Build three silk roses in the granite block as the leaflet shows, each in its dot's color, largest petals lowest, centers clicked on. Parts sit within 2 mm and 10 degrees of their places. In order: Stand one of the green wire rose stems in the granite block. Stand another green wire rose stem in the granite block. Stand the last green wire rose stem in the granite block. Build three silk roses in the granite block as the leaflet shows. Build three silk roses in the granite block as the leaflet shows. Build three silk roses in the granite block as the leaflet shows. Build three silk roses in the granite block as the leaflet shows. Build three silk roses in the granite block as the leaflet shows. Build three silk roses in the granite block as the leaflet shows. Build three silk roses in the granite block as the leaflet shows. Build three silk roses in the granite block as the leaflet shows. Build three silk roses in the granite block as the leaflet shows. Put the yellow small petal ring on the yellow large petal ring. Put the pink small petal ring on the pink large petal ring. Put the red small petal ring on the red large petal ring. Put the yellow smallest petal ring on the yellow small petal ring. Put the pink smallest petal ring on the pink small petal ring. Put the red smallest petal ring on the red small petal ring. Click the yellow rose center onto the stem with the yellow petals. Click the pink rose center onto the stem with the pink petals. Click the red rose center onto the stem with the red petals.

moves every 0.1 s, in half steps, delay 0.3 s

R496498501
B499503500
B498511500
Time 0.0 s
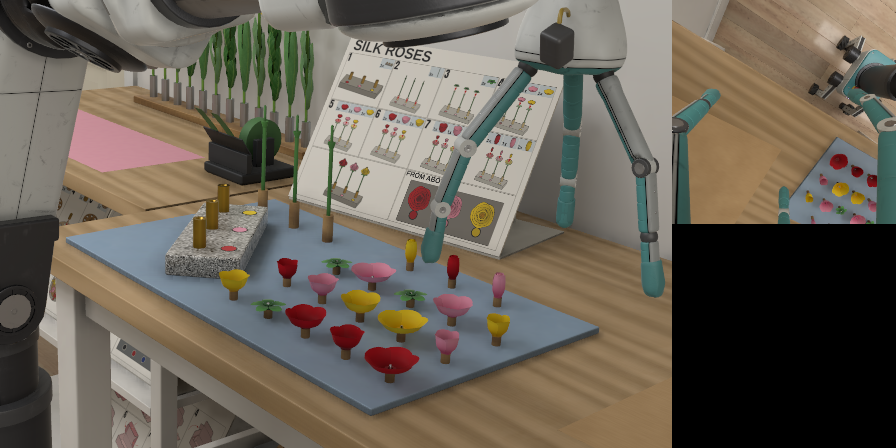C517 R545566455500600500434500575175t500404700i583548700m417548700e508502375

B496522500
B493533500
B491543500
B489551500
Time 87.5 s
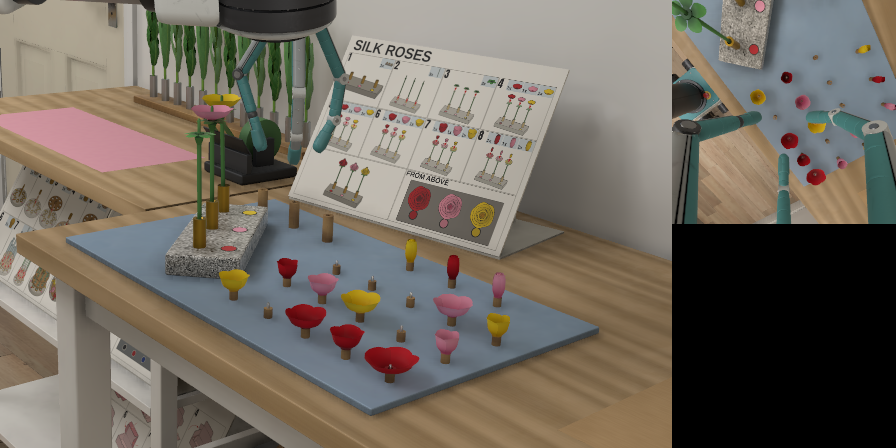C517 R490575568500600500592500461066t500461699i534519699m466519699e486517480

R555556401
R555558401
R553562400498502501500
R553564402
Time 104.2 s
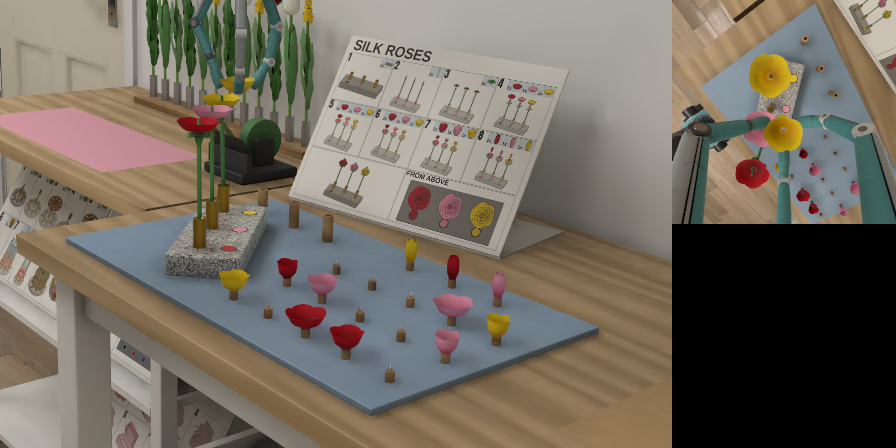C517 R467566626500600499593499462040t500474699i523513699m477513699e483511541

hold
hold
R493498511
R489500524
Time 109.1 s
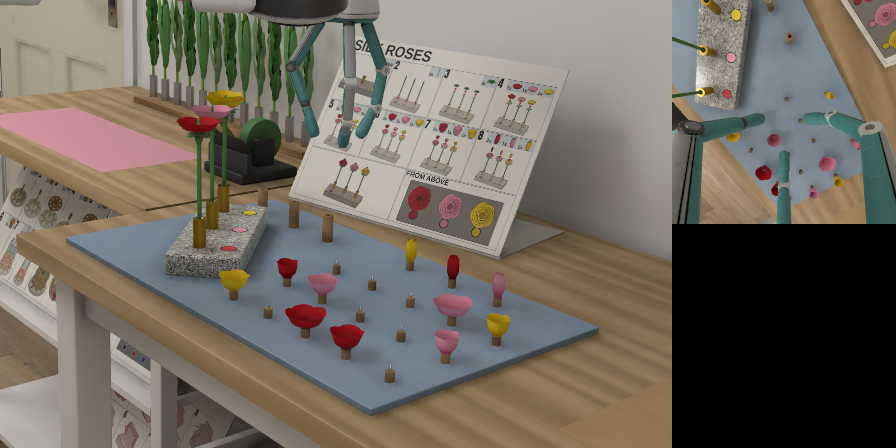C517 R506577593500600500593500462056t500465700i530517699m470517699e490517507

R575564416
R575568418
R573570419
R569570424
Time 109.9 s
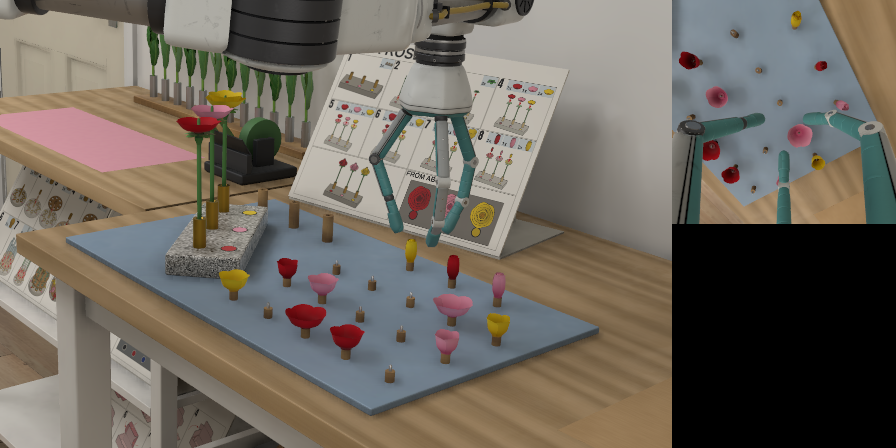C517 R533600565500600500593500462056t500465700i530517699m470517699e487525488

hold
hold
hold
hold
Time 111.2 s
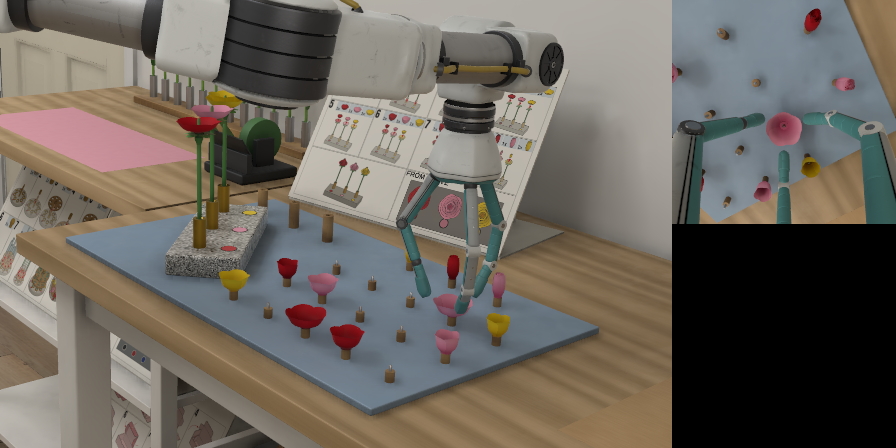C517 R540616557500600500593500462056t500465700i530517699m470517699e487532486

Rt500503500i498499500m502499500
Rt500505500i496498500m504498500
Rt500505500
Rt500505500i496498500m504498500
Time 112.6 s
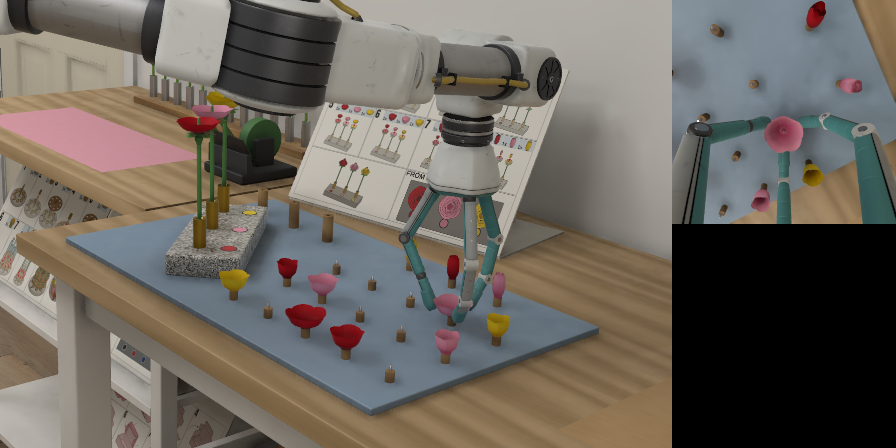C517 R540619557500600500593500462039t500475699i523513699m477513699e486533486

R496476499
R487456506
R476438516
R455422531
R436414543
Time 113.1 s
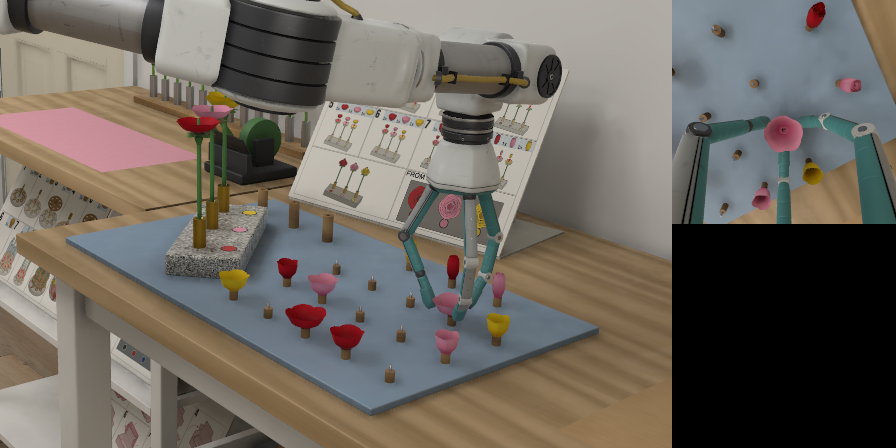C517 R540618557500600500593500462040t500474700i523513699m478513699e486533486

R422412551
R413416556
R408420560
R406424562
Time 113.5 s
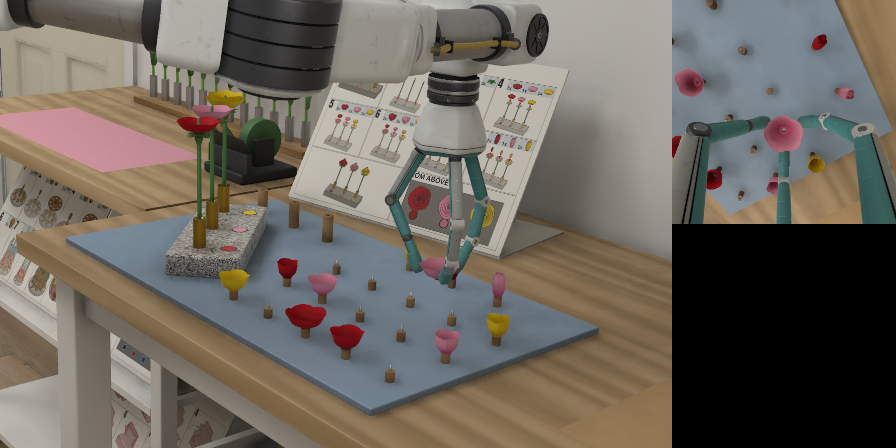C517 R534606561501600500593500462040t500474700i523513699m478513699e487529485

R402428564
R402432564
R398434563e508480546
R398436563e507476550
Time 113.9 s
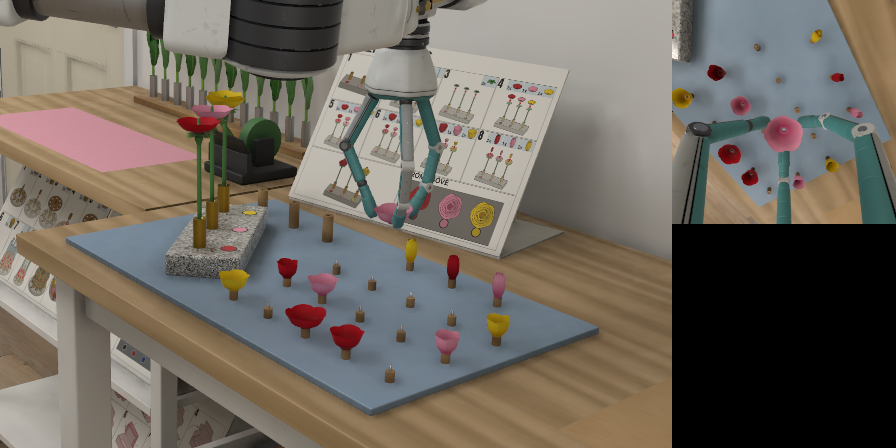C517 R520593571501600500593499462040t500474700i523513699m478513699e488525488

R399438565
R397442565
R397446565
R395448566
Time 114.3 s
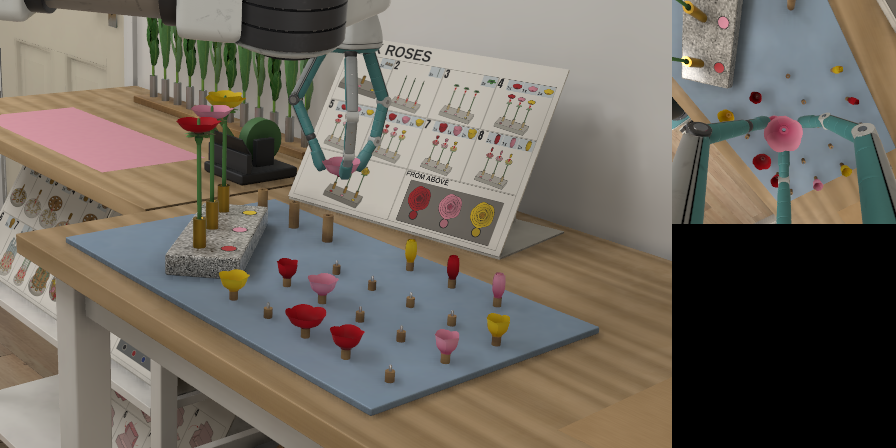C517 R503582582501600500593499462040t500474700i523513699m478513699e489521495

R393452567
R392458569e494468577
R396468570e491458578
R404478569e488466577
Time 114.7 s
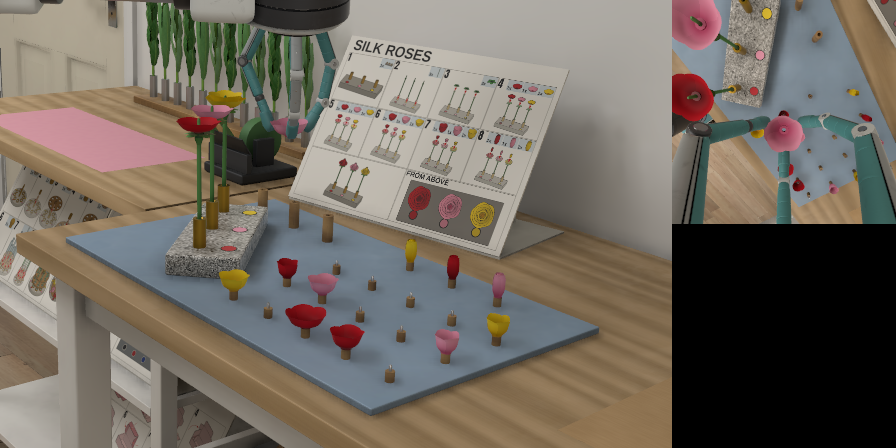C517 R486573593500600500593500462040t500474700i523513699m478513699e490518507

R424488559e488482564
R447494546
R470498526
hold
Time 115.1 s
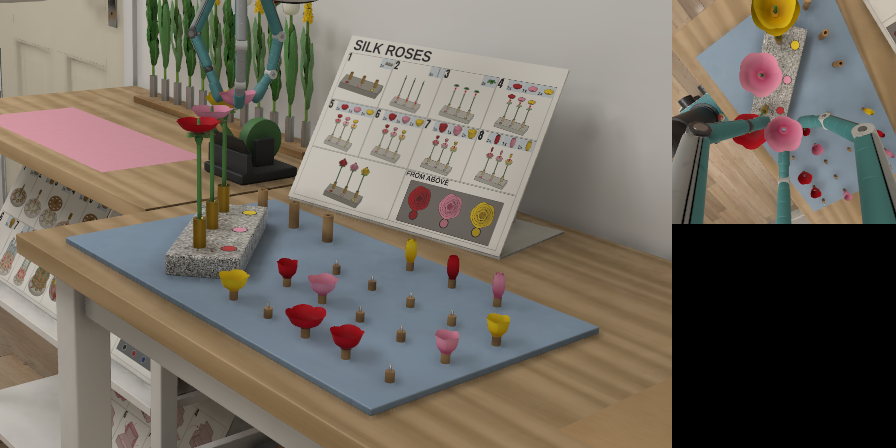C517 R468567605501600500593499462040t500474700i523513699m478513699e488512521

R495498504
R496498501
hold
hold
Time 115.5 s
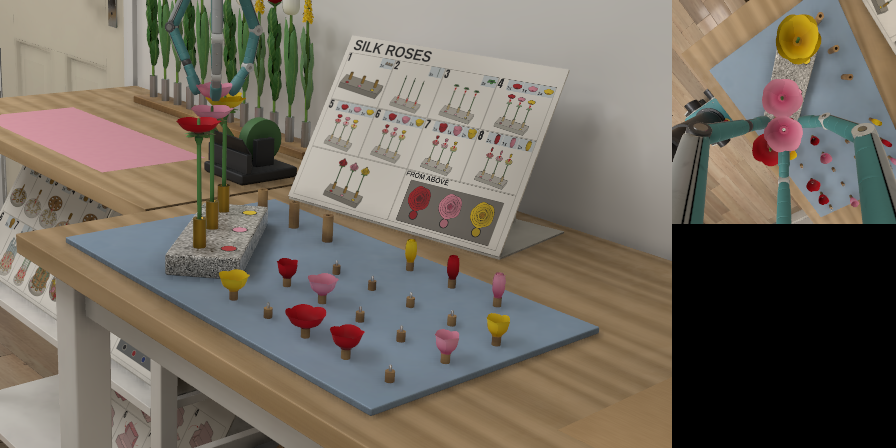C517 R462567611500600500593500462040t500474700i523513699m478513699e487511528

R495498512
R493498523
R490498536
R488498541
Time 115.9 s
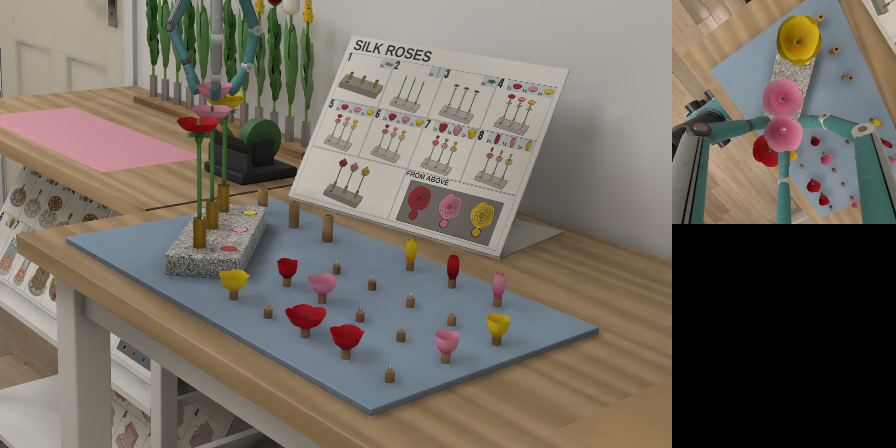C517 R462567611500600500593500462040t500474700i523513699m478513699e487511528

R489502539
R489508533
R491514519
R497516509
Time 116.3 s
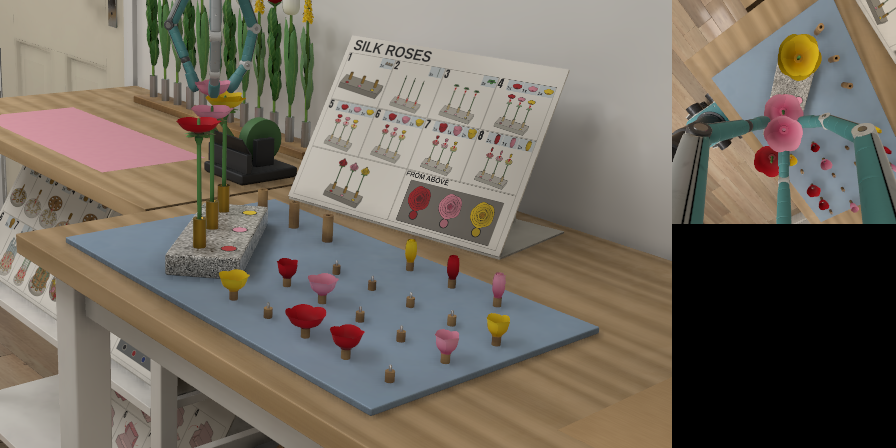C517 R461567617500600500593500462040t500474700i523513699m478513699e485511533

R497516503
R498516501
R496516499
R496516499
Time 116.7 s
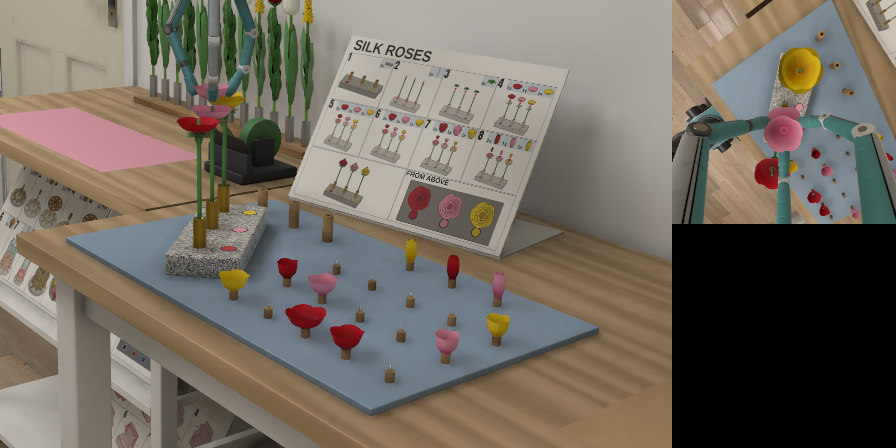C517 R460569621500600500593500462040t500474700i523513699m478513699e484511537

hold
R498504501
hold
hold
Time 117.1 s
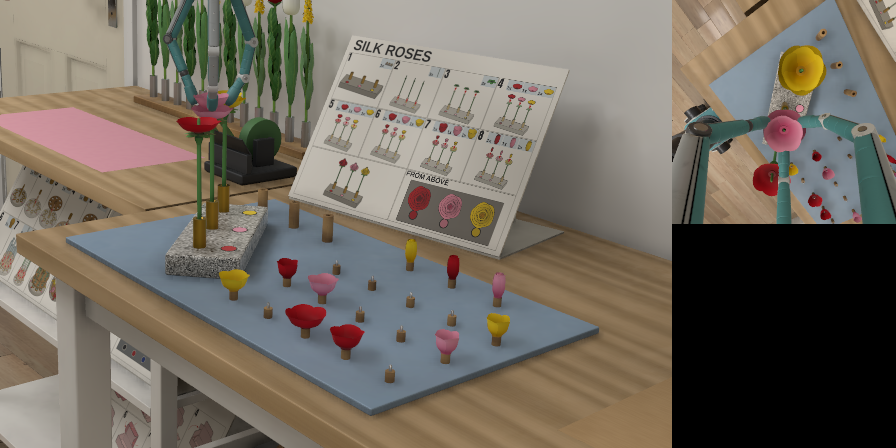C517 R460572621500600500593500462040t500474700i523513699m478513699e485513537

hold
Rt500497500i503502500m497502500
Rt500492500i508505500m491505500
hold
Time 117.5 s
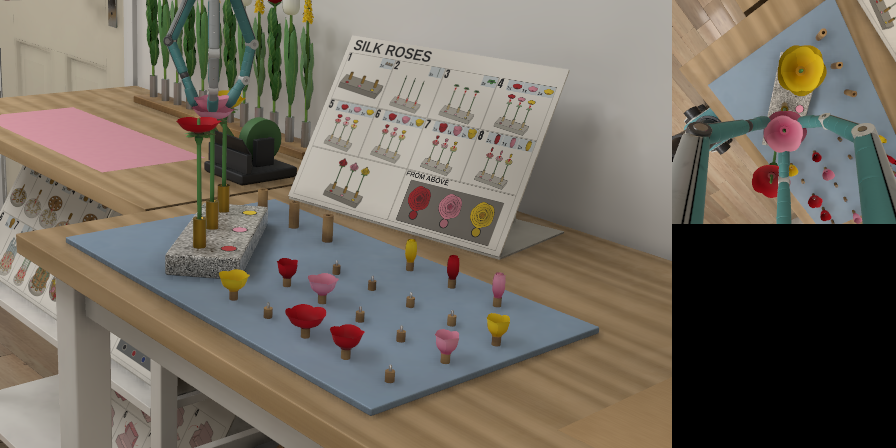C517 R460573621500600500593500462039t500474700i523513699m478513699e485513536

Ri504502500m496502500
hold
hold
hold
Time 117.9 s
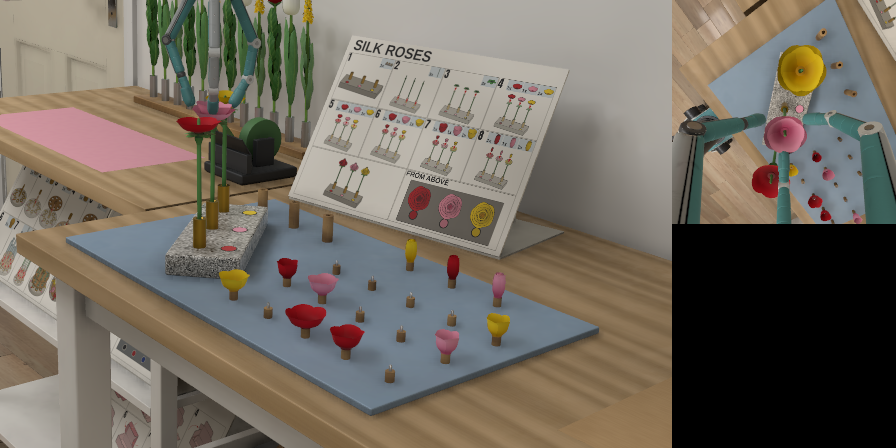C517 R460573621500600500593500462056t500466700i530518699m470517699e485513536

R497480497
R501464489
R515452466
R527454439
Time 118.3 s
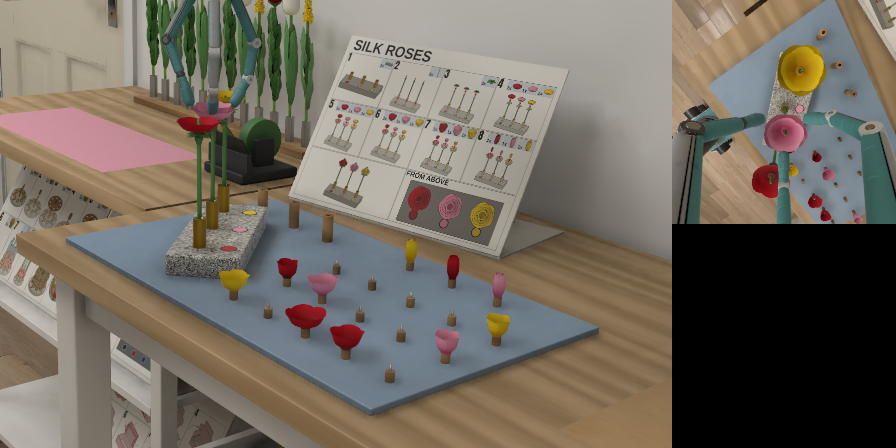C517 R460573621500600500593500462056t500466700i530517699m470517699e485513536

R542470412
R549488395500504500500
R553506387498506501500
R553520385498508501500
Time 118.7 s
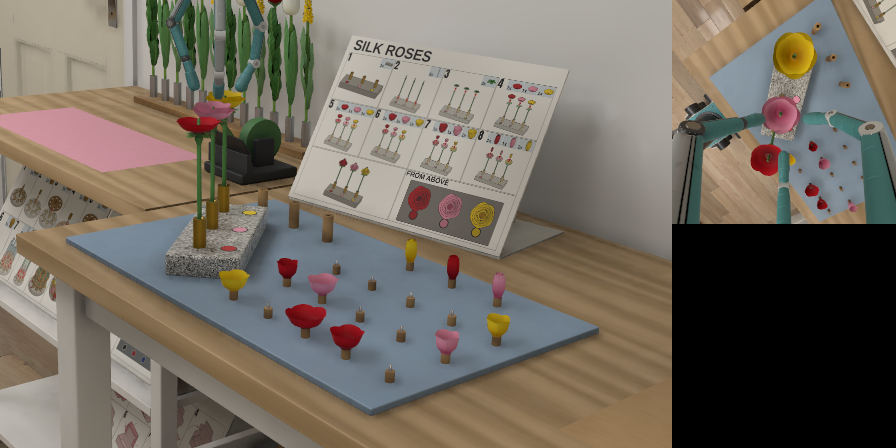C517 R463566614500600500593500462056t500466700i530517699m470517699e486511532

R549534388498510501500
R548542391498510501500
R547550395498512501500
R546556398500512500500e486522381
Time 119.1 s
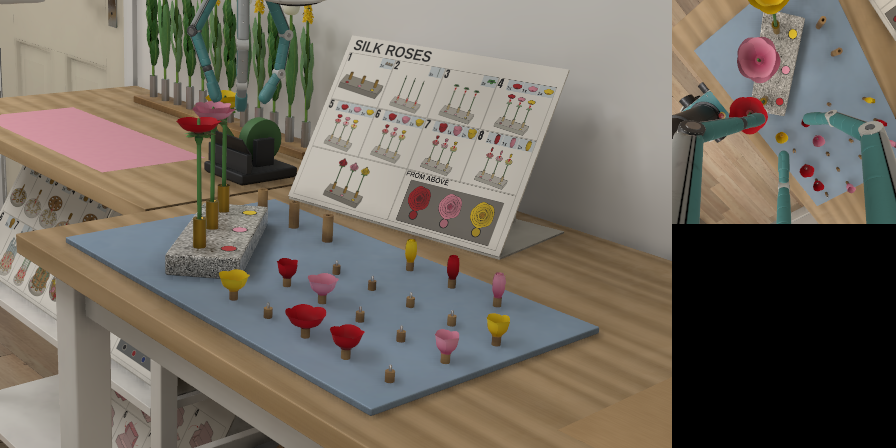C517 R473567595500600500591500459056t500466700i530517699m470517699e489512512

R544562399499512498500
R540566400499512498500
R539570404498510501500
R538576407498510501500
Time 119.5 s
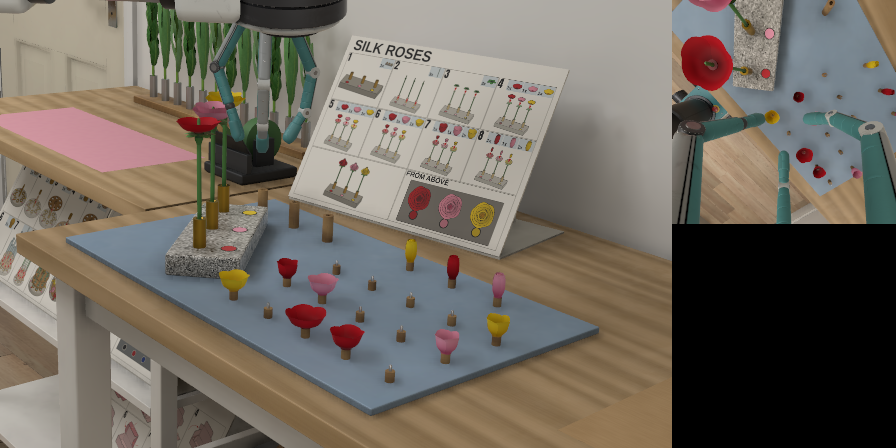C517 R481576577500600500588500453056t500466700i530517699m470517699e489517492

R537580411500510500500
R535584412500510500500
R532584419
R528580427
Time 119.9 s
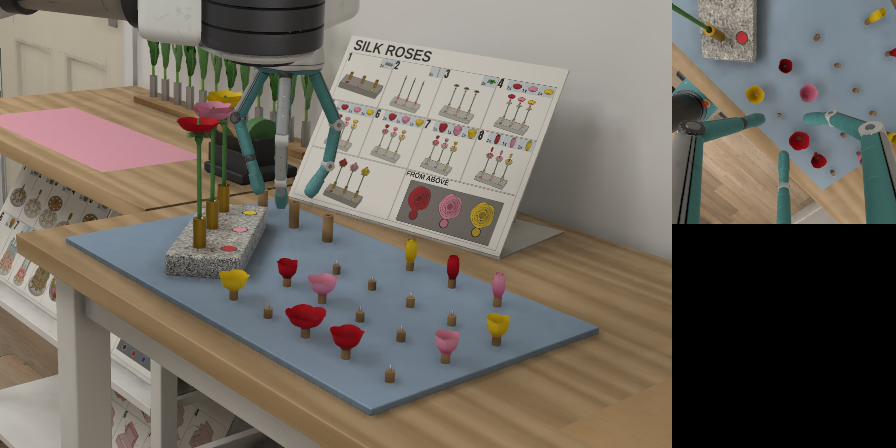C517 R488587562500600500586500448056t500466700i530517699m470517699e484521474

R521566445499502498500
R513548462
R506528479
hold
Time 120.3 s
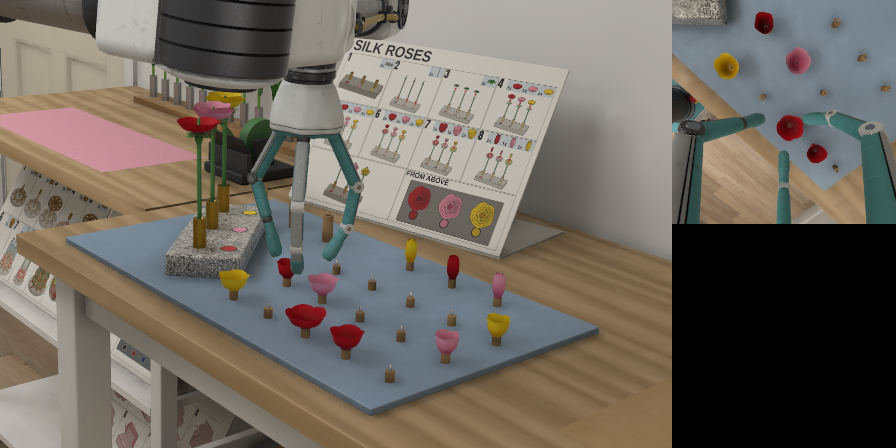C517 R495604546499600500583501444056t500466700i530517699m470517699e478524461

hold
hold
hold
R498508501
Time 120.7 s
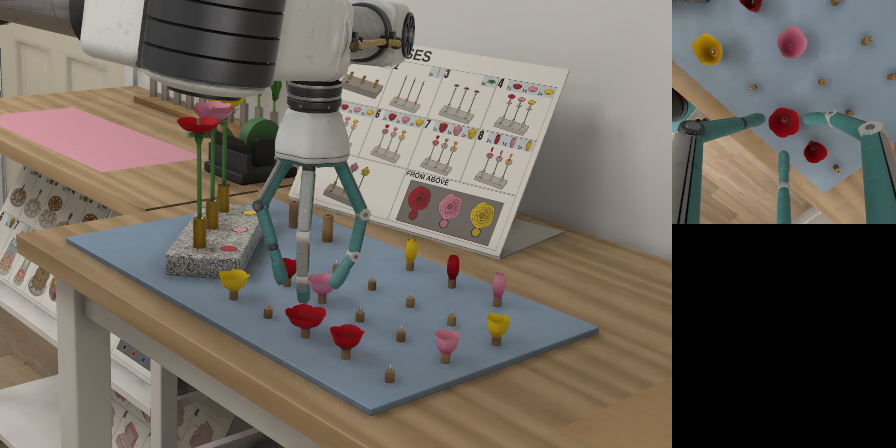C517 R496609543500600500583500444056t500466700i530517699m470517699e476525457

R498522501
R498536501
R498544501
R496542501
R496534501
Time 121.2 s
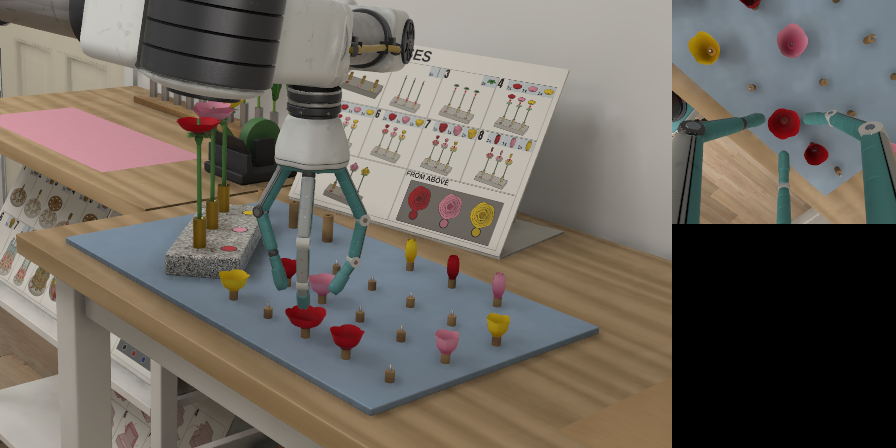C517 R496611543500600500583500444056t500466700i530517699m470517699e476525457

R496520501
hold
hold
R497498499t500503500i498499500m502499500
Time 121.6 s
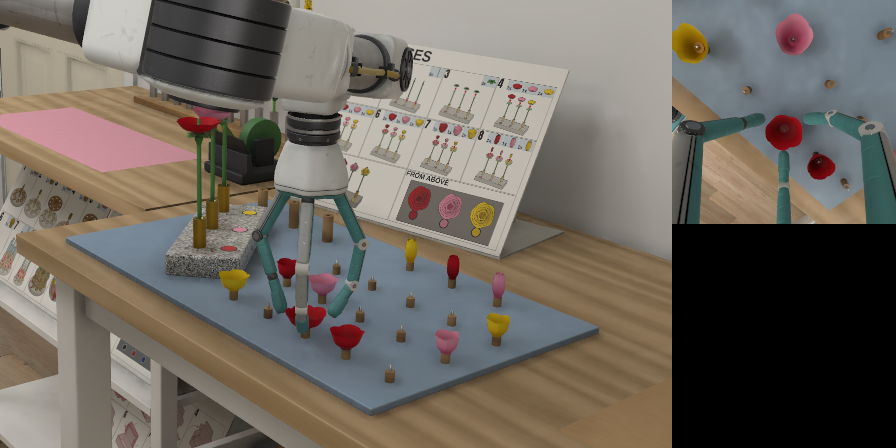C517 R496618543500600500583500444056t500466700i530517699m470517699e477527458

Rt500505500i496498500m504498500
Rt500505500i496498500m504498500
Rt500505500i496498500m504498500
Ri496498500m504498500
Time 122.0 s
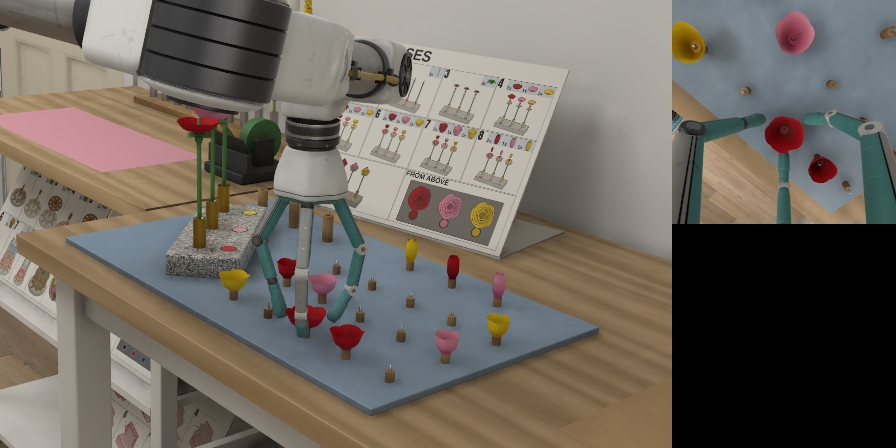C517 R496619543500600500583500444054t500467700i529517699m471517699e477528458

Ri498499500m502499500
Ri499499500
Ri499499500m501500500
hold
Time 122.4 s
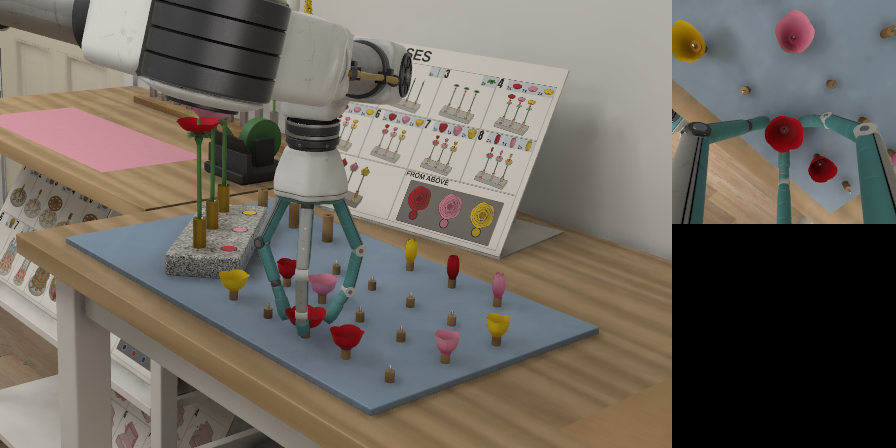C517 R496619543500600500583500444042t500473700i524514699m476514699e477528458

hold
R498486501
R497474503
R490452509e501480497
R481432519e503482503
R466412533e509482516
R452400548e515486527
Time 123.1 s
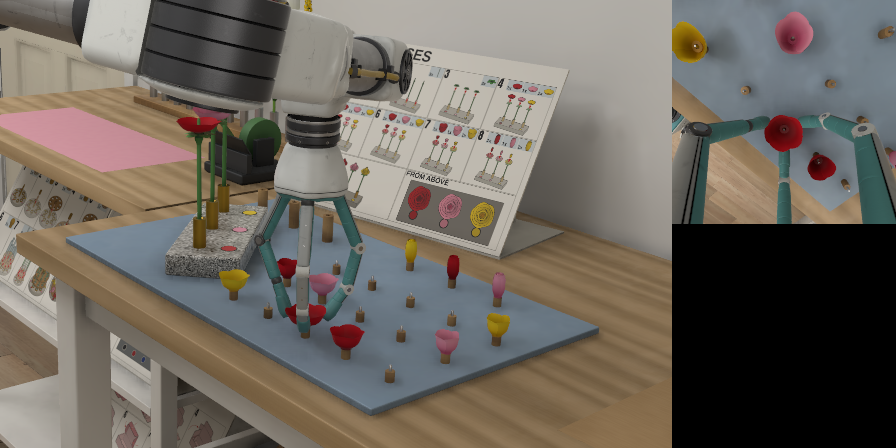C517 R496618543500600500583500444040t500473700i523513699m477514699e477527458

R441396560e523480539
R435396568
R432400571
R429404574
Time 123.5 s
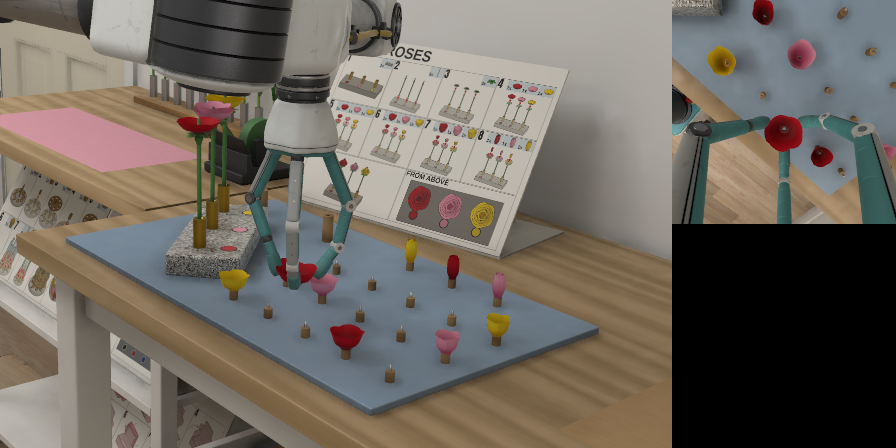C517 R492605548500600500583500444040t500473700i523513699m477514699e478524460

R426408579
R425414582
R426418586
R425424588
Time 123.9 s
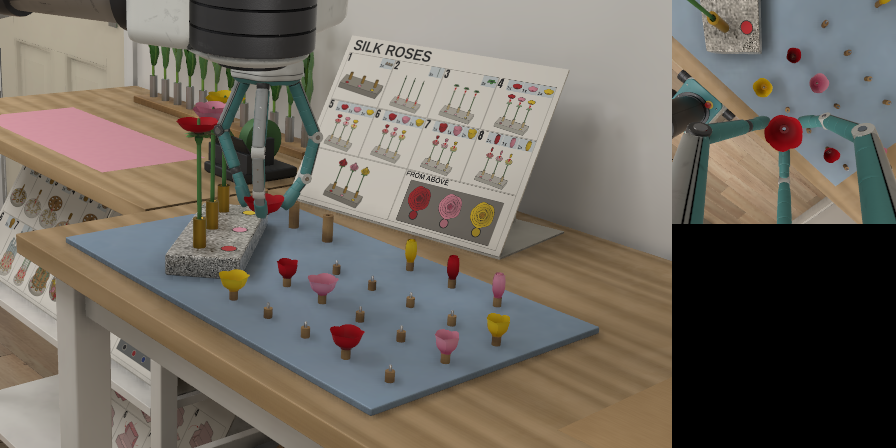C517 R481588560501600500583500444040t500473700i523513699m477514699e483521471

R428434593
R432446592e509470610
R445464580
R460480560
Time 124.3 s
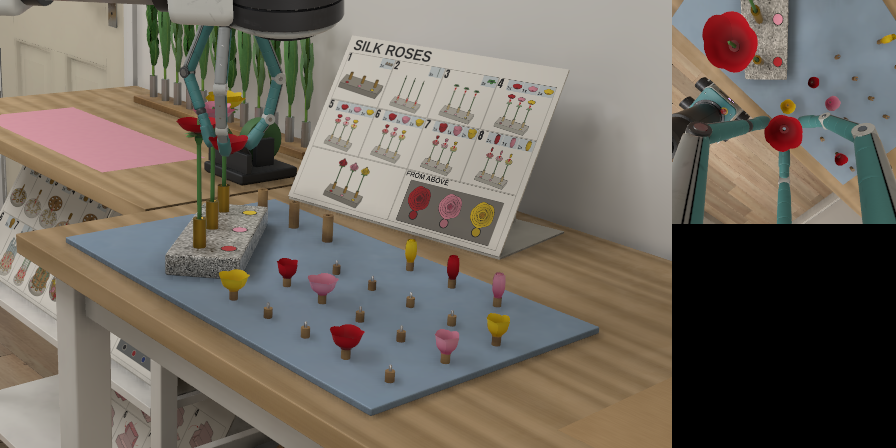C517 R469574574500600500583500444040t500473700i523513699m477514699e488516490

R477492534
hold
hold
hold
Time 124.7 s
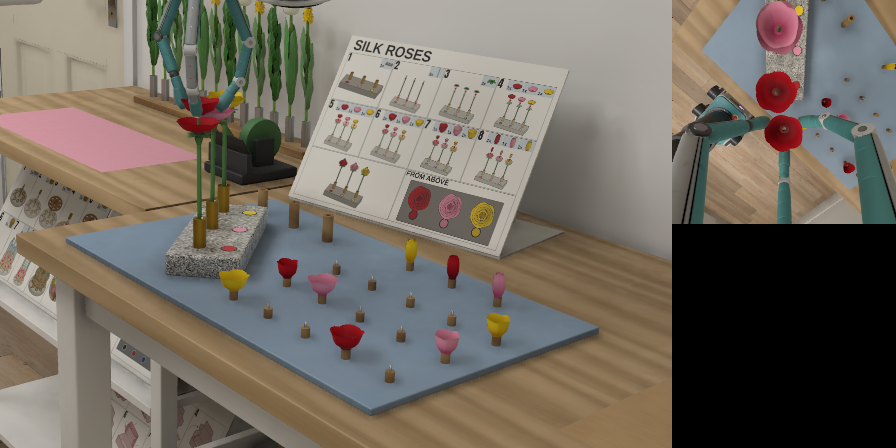C517 R459567588500600499583499444040t500473700i523513699m477514699e489512508

hold
R495498512
R495498525
R495498537
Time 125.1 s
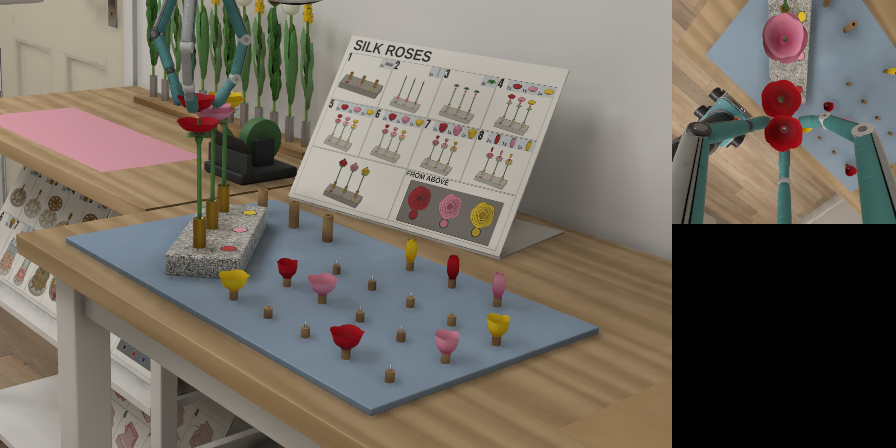C517 R458566590500600500583500444040t500473700i523513699m477514699e489512510

R496500541
R495504537
R495508531
R496512520
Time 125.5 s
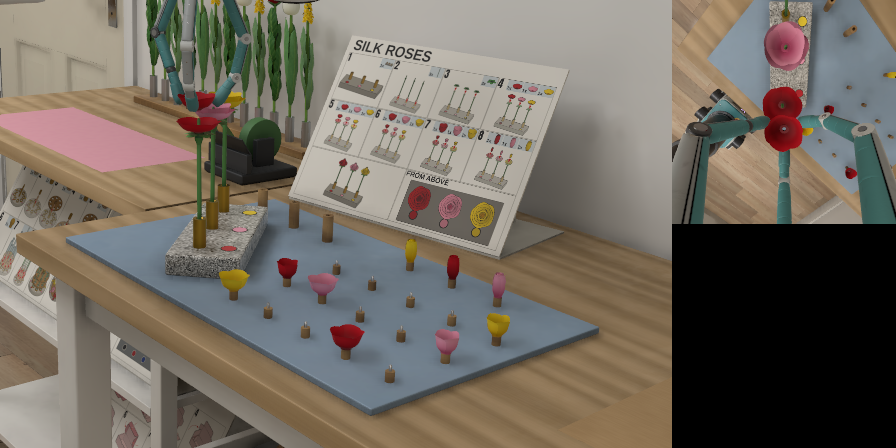C517 R458567593500600500583500444040t500473700i523513699m477514699e489512513

R497514509
R496516501
R496516499
R496516499
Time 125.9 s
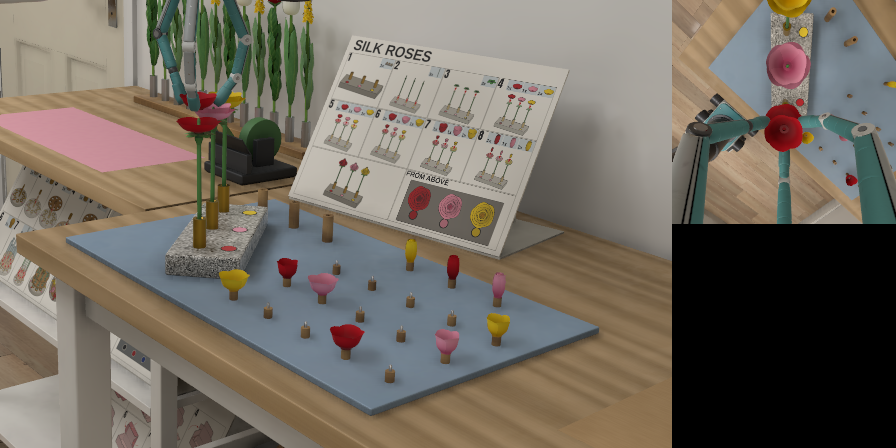C517 R458568599500600500583500444040t500473700i523513699m477514699e489512518

R498516501
R498510501
hold
hold
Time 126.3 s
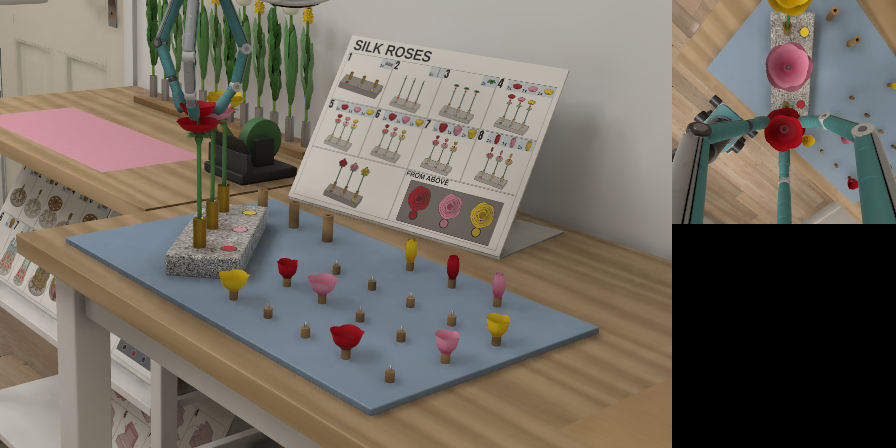C517 R458571599500600500583500444040t500473700i523513699m477514699e489514518

hold
hold
Rt500499500i501501500m499500500
Rt500494500i506503500m494503500
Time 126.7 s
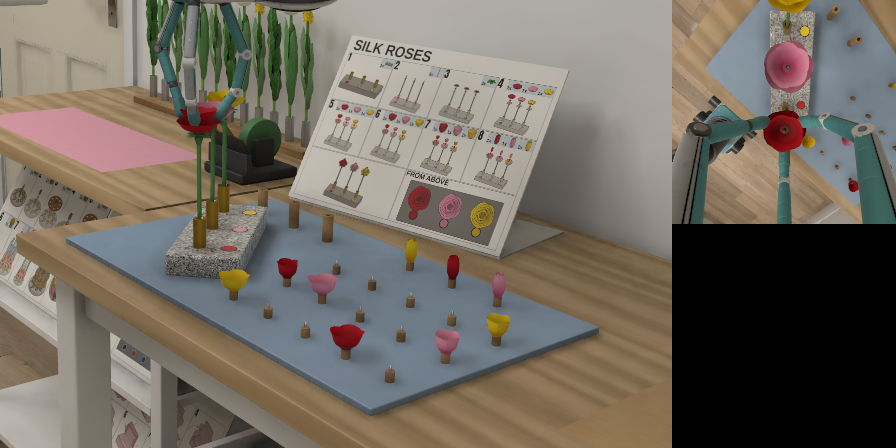C517 R458573599500600500583500444040t500473700i523513699m477514699e489514518

Rt500492500i507504500m493504500
hold
Rm498501500
hold
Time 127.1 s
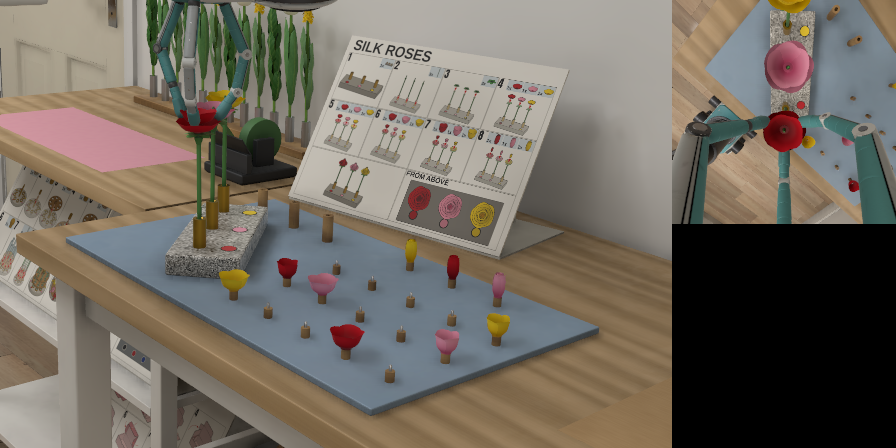C517 R458573599500600500583500444044t500471700i525514699m476514699e489514518

hold
hold
R498480494
R499466484t500503500i498499500m502499500
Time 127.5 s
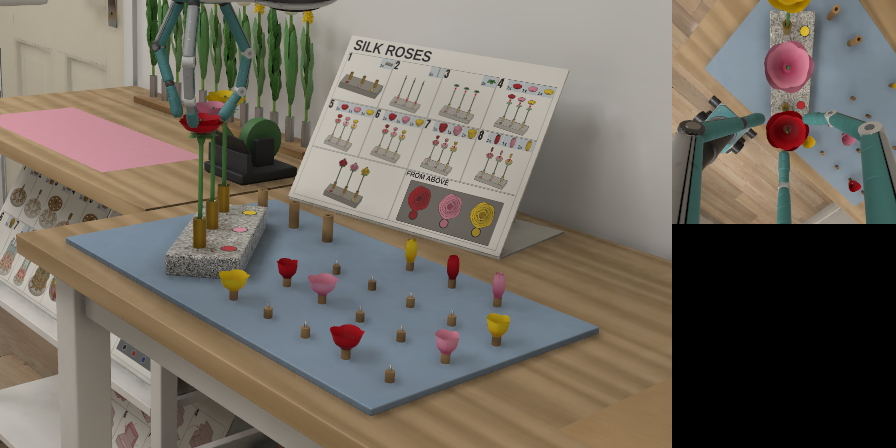C517 R458573599500600500583500444056t500465700i530517699m470517699e489514518

R505458455t500505500i496498500m504498500
R512470425m504498500
R523504405t500501500i498499500m502499500
R530544401t500501500i499499500m501499500
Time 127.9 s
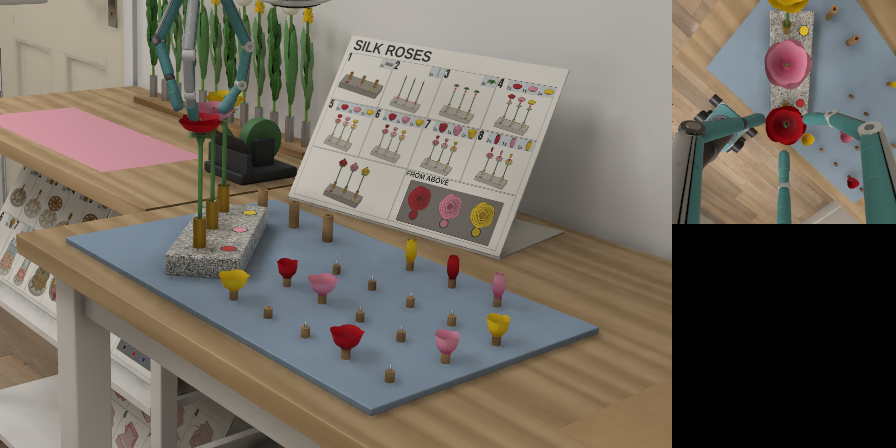C517 R458569598500600500583500444053t500467700i529517699m471517699e489513517

R532580415
R533602431e491542402
R533618450e489544424
R531624463e489544436
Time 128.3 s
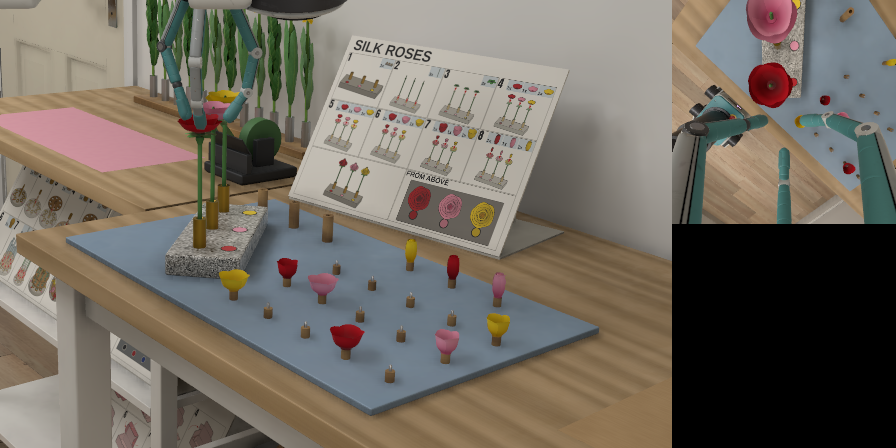C517 R463572582500600501583500444047t500470700i526515699m474515699e490515502

R529624472
R527616479
R522594483
R515568487
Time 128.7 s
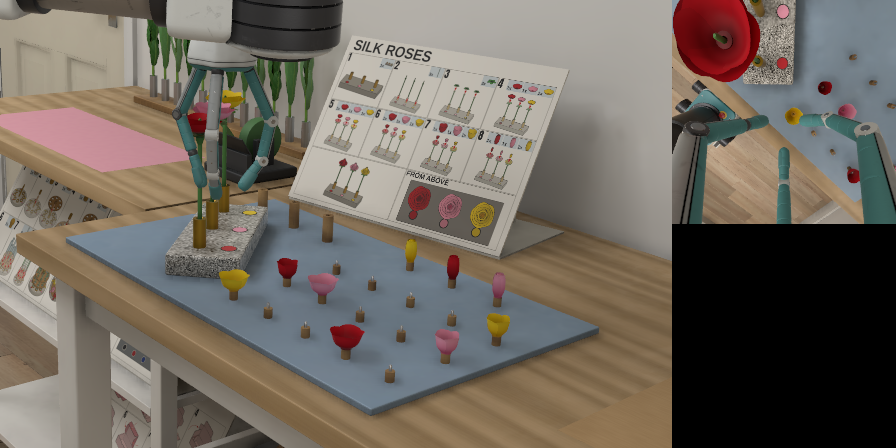C517 R469592574500600500583500444046t500471700i526515699m475515699e488522488

R508538491
hold
hold
hold
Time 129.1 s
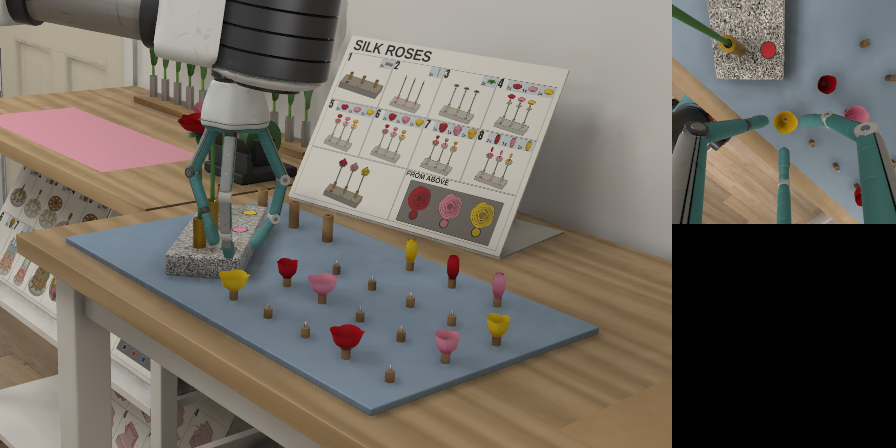C517 R472607571500600500583500444046t500471700i526515699m475515699e487528484

hold
R496506501
R496518501
R496530501
R496538501
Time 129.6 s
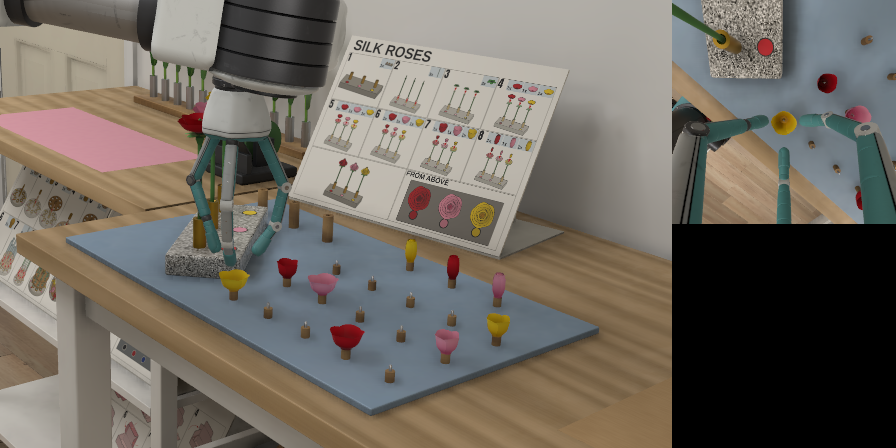C517 R473609570500600500583500444046t500471700i526515699m475515699e486529483

R496536501
R498530501
R498516501
hold
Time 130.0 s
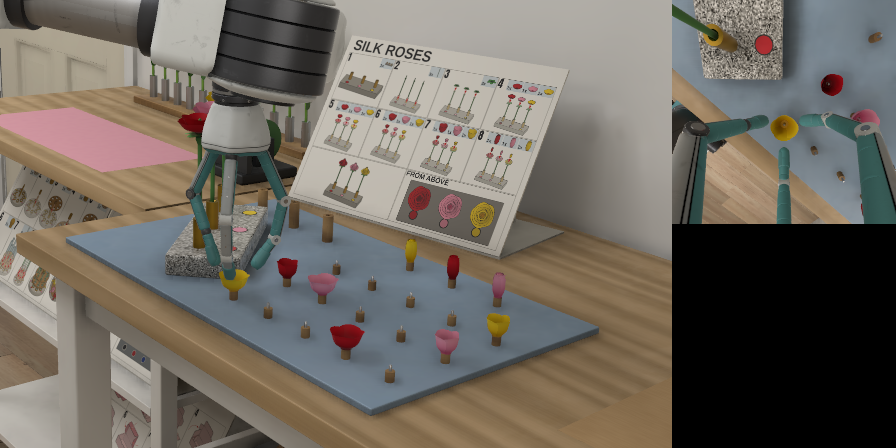C517 R473614570500600500583500444046t500471700i526515699m475515699e486531484

hold
Rt500503500i498499500m502499500
Rt500505500i496498500m504498500
Rt500505500m504498500
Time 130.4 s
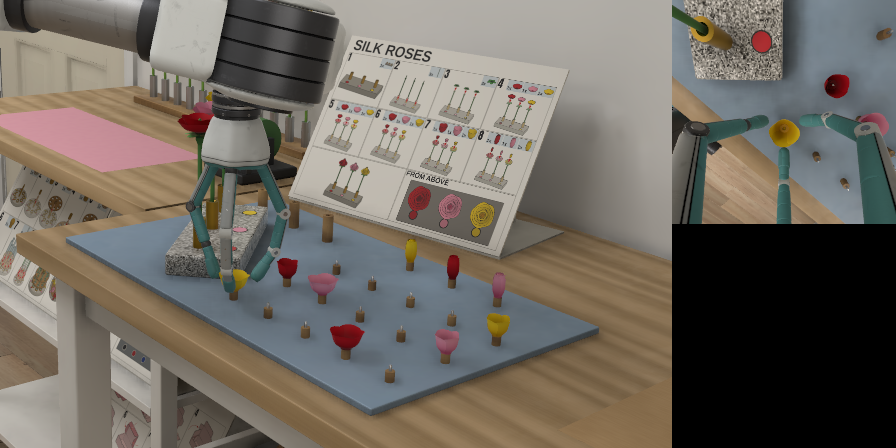C517 R473618570500600500583500444046t500471700i526515699m475515699e486533484

Rt500504500i496498500m504498500
Rt500501500i499500500m501499500
Rt500501500i499499500m501499500
Rt500501500i499499500m501499500
hold
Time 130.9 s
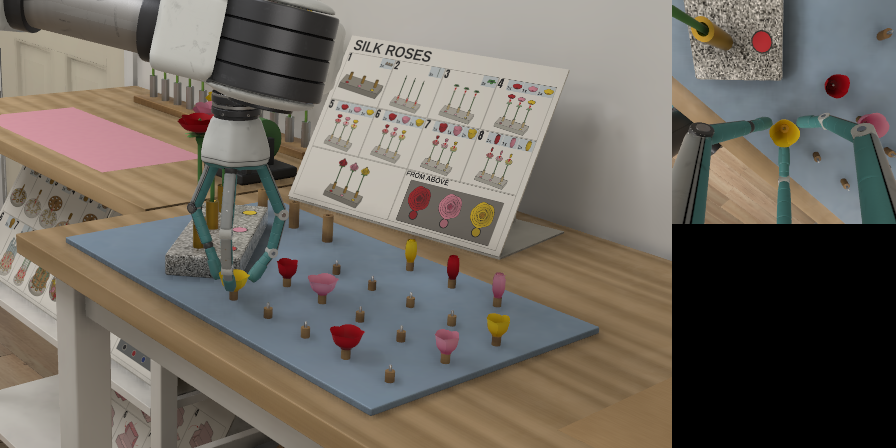C517 R473618570500600500583500444036t500477700i522512699m479512699e486533484

Rt500502500m501499500
Ri499500500m501499500
hold
Ri498499500m502499500
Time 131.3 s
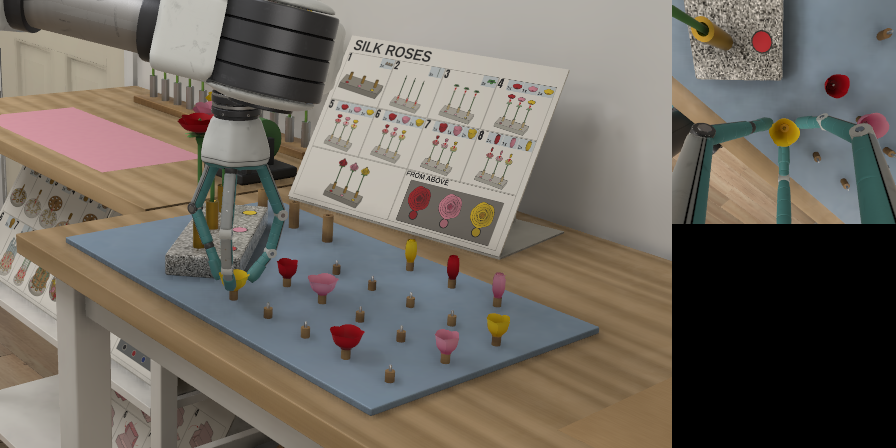C517 R473618570500600500583500444033t500478700i520511699m480511699e486533484

hold
R498494501
R498484501
R498466501
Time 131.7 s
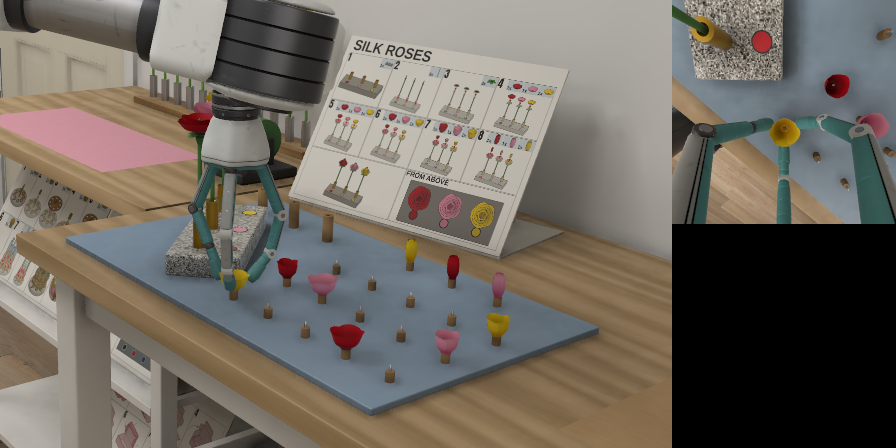C517 R473618570500600500583500444032t500479700i520512699m481511699e486533484

R496444501i499499500
R496418501m501500500
R495394506e504458499
R493378511e506454505
